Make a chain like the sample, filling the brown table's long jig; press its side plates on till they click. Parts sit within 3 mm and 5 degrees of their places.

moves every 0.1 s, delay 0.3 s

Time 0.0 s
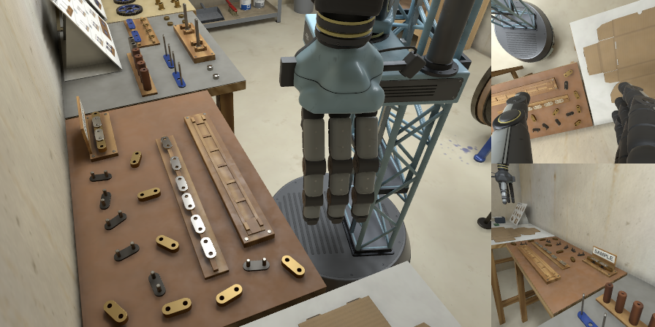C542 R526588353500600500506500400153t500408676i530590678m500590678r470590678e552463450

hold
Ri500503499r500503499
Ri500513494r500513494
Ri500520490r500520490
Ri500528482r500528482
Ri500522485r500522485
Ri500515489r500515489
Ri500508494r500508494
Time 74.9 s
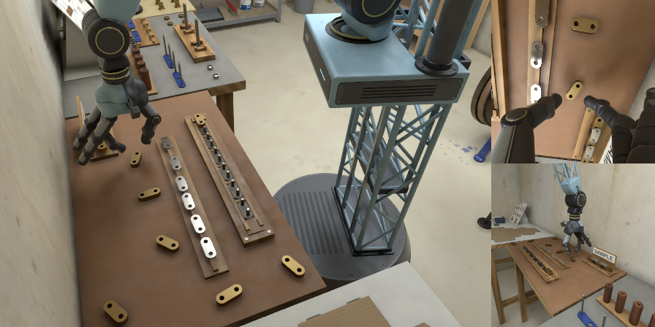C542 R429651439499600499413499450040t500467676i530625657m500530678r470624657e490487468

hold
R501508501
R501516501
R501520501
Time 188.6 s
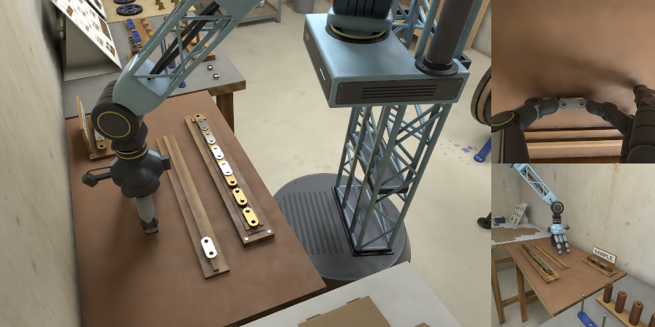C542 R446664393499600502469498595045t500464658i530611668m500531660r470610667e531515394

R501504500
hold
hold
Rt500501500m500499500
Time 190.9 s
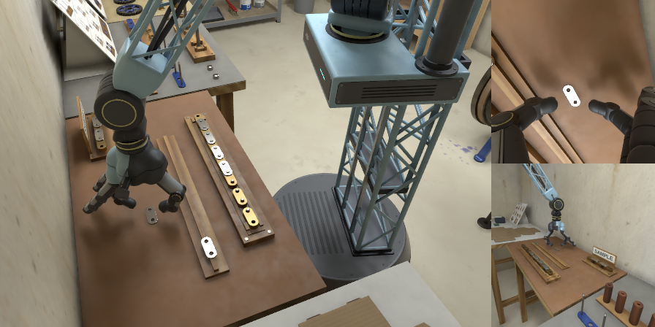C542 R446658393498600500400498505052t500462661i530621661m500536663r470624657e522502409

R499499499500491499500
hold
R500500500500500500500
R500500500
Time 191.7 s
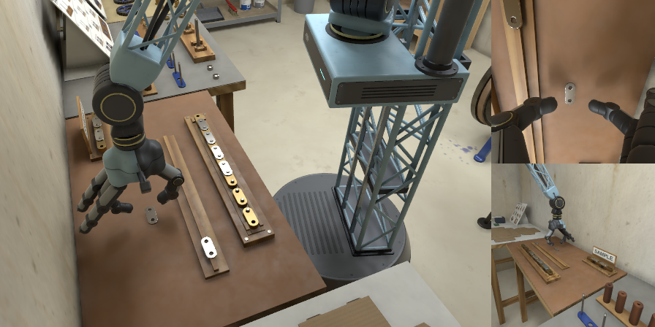C542 R445656392498600499407498462052t500461661i530625657m500536663r470625657e518498415

R501518501t500508499m500494499
R501514501m500495500
R500510500t500501500m500499500
Rt500501500i500497503m500498499r500497503
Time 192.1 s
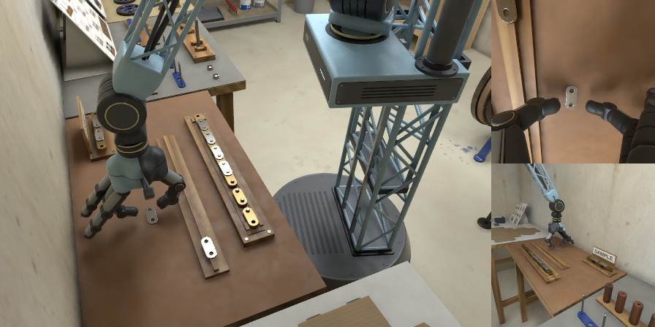C542 R446663393498600500408498461035t500470658i530625657m500528660r470625657e514502414

R500501500t500499500i500499500m500499500r500500501
Rt500502500i500500499m500497500
Rt500499500i500500499m500498500r500499500
Rt500501500i500496504m500497499r500496503
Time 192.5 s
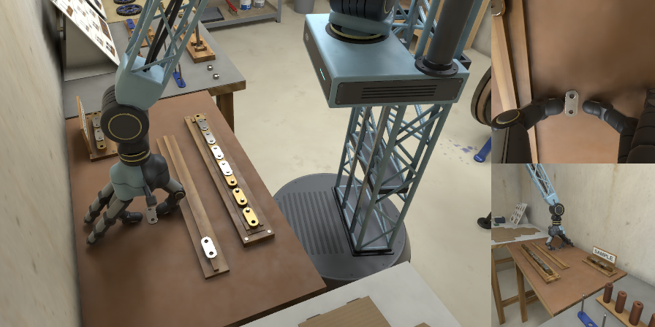C542 R446666393498600499408498461029t500473657i530625657m500525660r470624657e513504413

Ri500497503r500496503
Rt500501500i500495504r500498501
Rt500501500i500492506m500499500
Rt500502500i500492506m500499500r500501500
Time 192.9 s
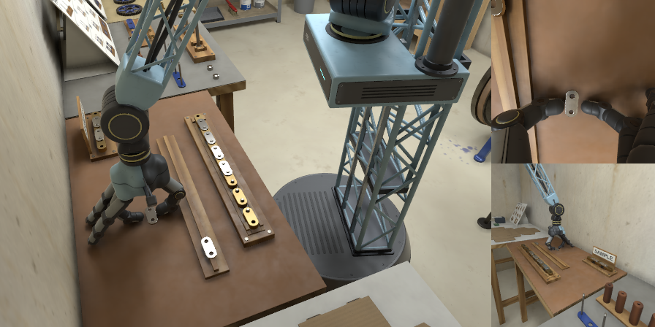C542 R446666393498600499408498461026t500473657i530623658m500523659r470620661e513504413

Rm500499500r500501500
Ri500495504m500499500
Rm500498500
Rt500501500
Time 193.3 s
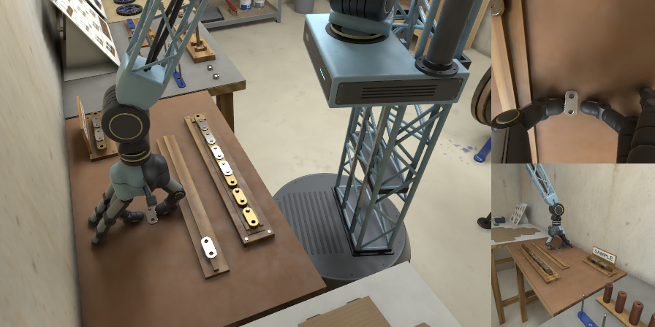C542 R446666392497600499408497461024t500475657i530616664m500521659r470617664e513503413

hold
Rt500502500m500499500
Rm500499500
hold
Rt500502500m500499500
Rm500499500
Rm500499500
Rm500499500
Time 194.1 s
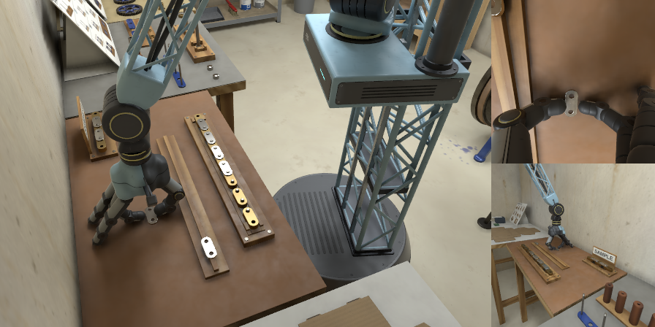C542 R446666392497600499408497462019t500477657i530615665m500519659r470617664e513503414

Rt500501500m500499500
Rm500499500
Rt500502500m500499500
Rm500499500
Rm500499500
hold
R501497501m500498500
R501490501
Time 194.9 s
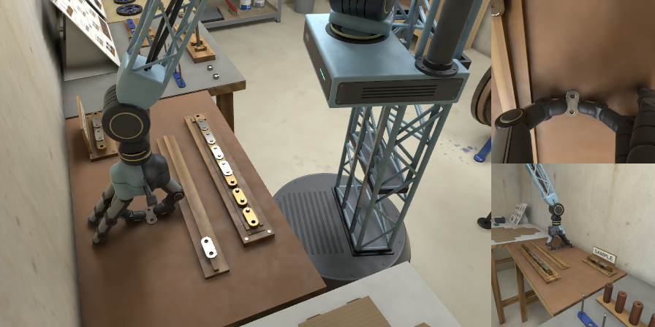C542 R446666392497600499408497462015t500479658i530615665m500517659r470617664e513503414

R507481502
R517475505t500502499e521480505
R529476509m500497499
R539482511
R544488514i500499500
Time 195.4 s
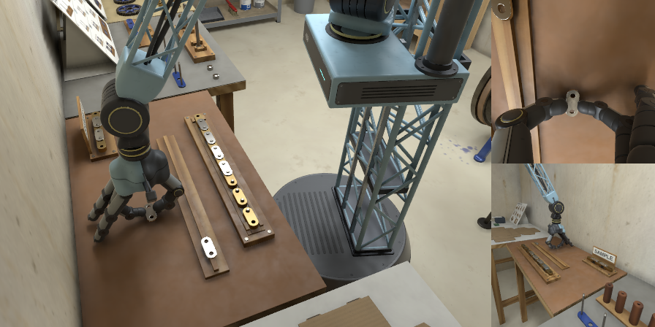C542 R447662393498600499408498461015t500479658i530612667m500517659r470616665e515500415

R547492514
R548495514
R547498514501501499500
R545500514e521487505
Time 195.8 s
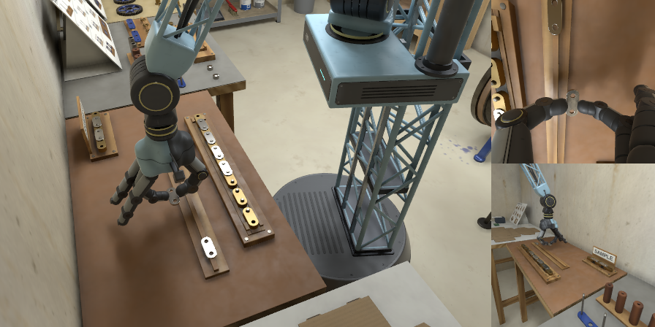C542 R464654398498600499408497462015t500479658i530610668m500517660r470616665e528487421

R542501513e518489505
R534502510e512491504
R524504508e506495502
R514504504e502499501
